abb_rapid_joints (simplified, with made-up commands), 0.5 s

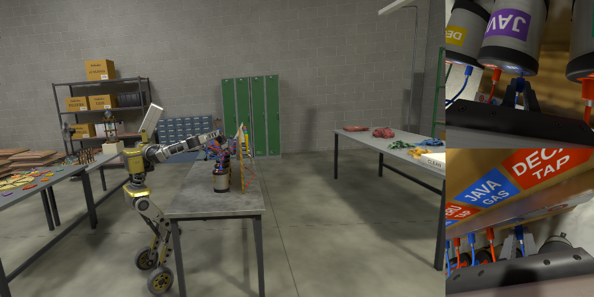R joints 118 50 -114 83 -95 62 -104, 616 -330 1032, 58 -6 -81, -56 -76 -34, 15. L joints 74 3 -70 51 -85 40 -35, 628 -136 936, 35 -79 -51, 92 40 0, 15. Torso joints 351. Base. Camera -506 -1973 1500, 52 83 -21, 83 -55 -7
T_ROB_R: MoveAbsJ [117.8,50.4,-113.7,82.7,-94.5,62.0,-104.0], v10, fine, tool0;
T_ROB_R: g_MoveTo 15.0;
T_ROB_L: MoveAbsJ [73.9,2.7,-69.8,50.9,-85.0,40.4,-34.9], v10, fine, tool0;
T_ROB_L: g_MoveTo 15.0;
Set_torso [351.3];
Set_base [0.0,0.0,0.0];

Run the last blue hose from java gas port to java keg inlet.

T_ROB_R: MoveAbsJ [116.4,49.3,-113.4,78.8,-94.2,60.7,-106.5], v40, fine, tool0;
T_ROB_R: g_MoveTo 0.5;
T_ROB_L: MoveAbsJ [72.8,1.3,-70.0,48.0,-84.5,40.7,-37.1], v40, fine, tool0;
T_ROB_L: g_MoveTo 0.0;
